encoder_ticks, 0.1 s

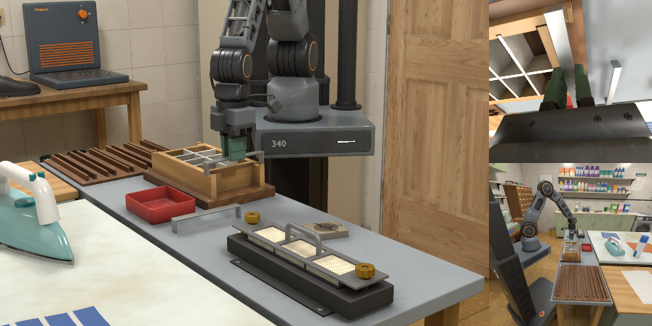R joints 25 25 118 0 37 32, 422 -167 99, 1 0 -100, 84 54 0, 15. Torso joints 506. Base. Camera 1791 -193 460, -96 3 -27, 4 100 -2
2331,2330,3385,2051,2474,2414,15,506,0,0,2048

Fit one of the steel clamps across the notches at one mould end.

2331,2339,3385,2051,2466,2413,0,506,0,0,2048
